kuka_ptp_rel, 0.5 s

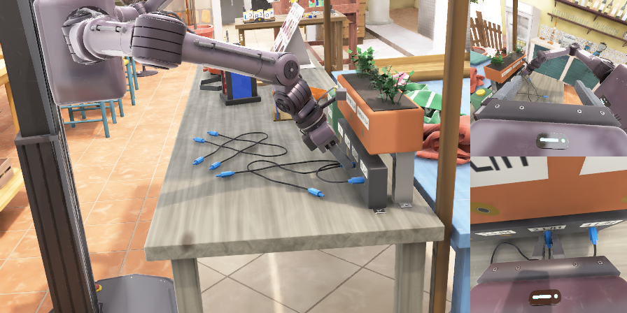R joints 100 66 -119 92 -41 -18 -56, 615 -411 858, 56 -12 -82, -21 -98 0, 13. L joints 69 62 -39 110 -49 49 -91, 450 78 1235, -6 -98 -19, -98 2 19, 110. Torso joints 680. Base. Camera 153 -1510 1342, 17 92 -36, 98 -21 -8

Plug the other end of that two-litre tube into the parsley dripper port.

R: PTP_REL {A1 0.13, A2 -0.03, A3 0.09, A4 0.10, A5 -0.29, A6 0.00, A7 0.13}
R: GRIP(34.4)
L: PTP_REL {A1 0.12, A2 -0.15, A3 -0.19, A4 -0.25, A5 -0.12, A6 0.00, A7 -0.17}
SET_base({forward -0.4, left 0.1, turn_left -0.05})
